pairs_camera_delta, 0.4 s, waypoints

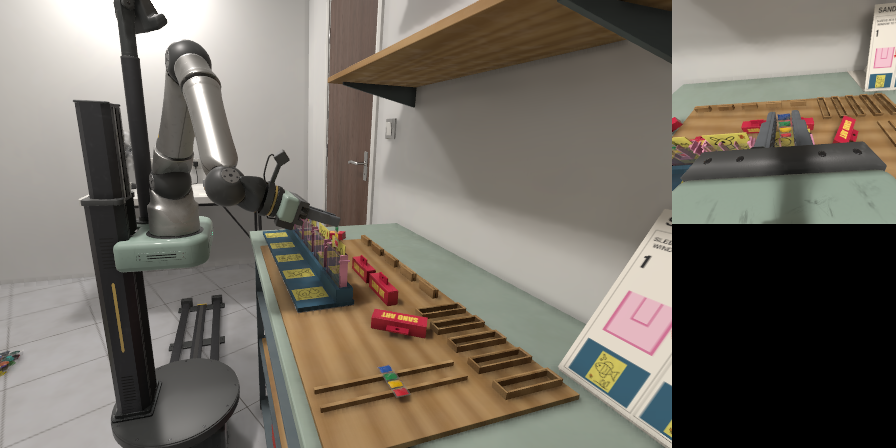R -10 -10 724, 88 27 38, 32 25 -91, 22. Base. Camera 364, 3 -97 -26

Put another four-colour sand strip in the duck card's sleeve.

position x=+1 y=+21 z=+5 rotation rx=+0.0 ry=+0.0 rz=+0.0 grip=-10 | base forward=+0 left=+0 turn_left=+0.0
